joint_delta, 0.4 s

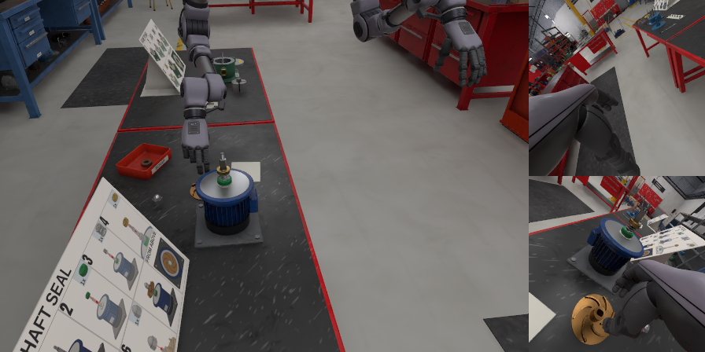R joints -18 10 93 -2 -39 19, 365 -353 897, 0 0 -100, 98 -20 0, 46, tips 15 16 124, 23 77 125, 5 77 126, -11 40 66, -27 37 59. L joints 14 12 109 11 -86 4, 532 325 1150, 0 0 -100, -100 0 0, 96, tips 15 12 123, 26 -105 124, 5 -106 125, -16 -106 122, -40 -102 103. Torso joints 699. Base. Camera 1353 -480 1520, -79 25 -56, 31 95 -1

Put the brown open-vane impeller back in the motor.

R510494455493536501501t500501500i500500500m500501500r500500500l500500500 B500500500
